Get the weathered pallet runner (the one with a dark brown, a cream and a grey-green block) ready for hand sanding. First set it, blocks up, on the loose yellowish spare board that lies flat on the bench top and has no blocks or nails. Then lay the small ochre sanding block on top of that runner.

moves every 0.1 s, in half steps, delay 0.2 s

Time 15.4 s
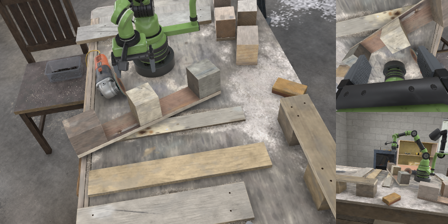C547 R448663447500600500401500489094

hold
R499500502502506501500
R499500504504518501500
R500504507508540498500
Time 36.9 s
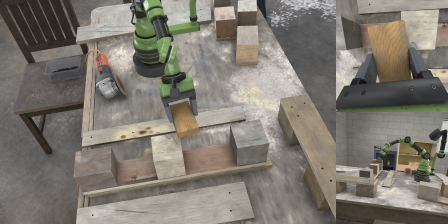C547 R477682410510588454402500479063

R451544454498514499500
R475548476
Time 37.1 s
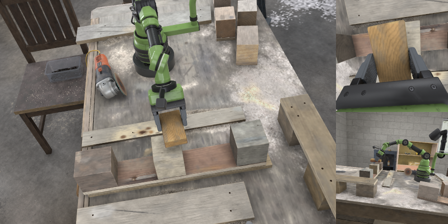C547 R469685402506589454401500487063

R490542489
R496528495
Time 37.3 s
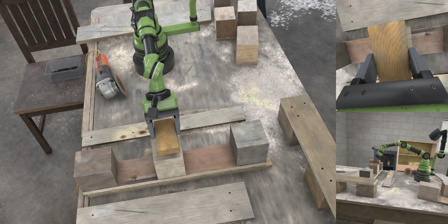C547 R467688401506588453401500488063

R499516497
R500508500
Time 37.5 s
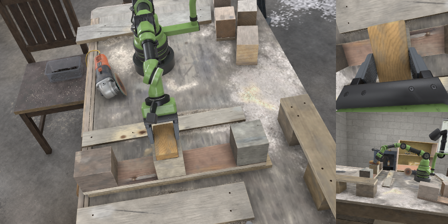C547 R467691400505588453401500489063

R500504500
hold
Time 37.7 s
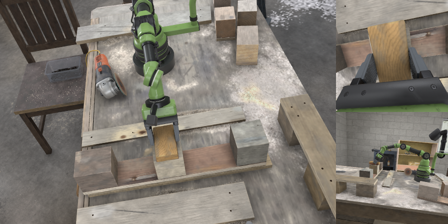C547 R467692400505588453401500489063

hold
R500500500500500500531
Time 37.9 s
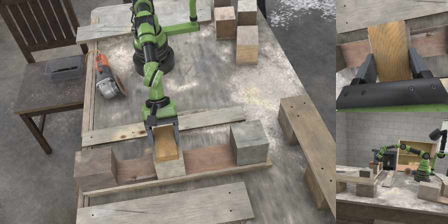C547 R467692400505588453401500489063

hold
hold
hold
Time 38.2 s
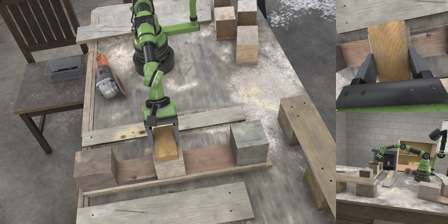C547 R467692400506588453401500489081

R500498500
R500490500
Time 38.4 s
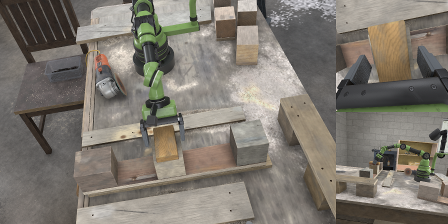C547 R467692400505588453401500489094

R500472500
R500442500
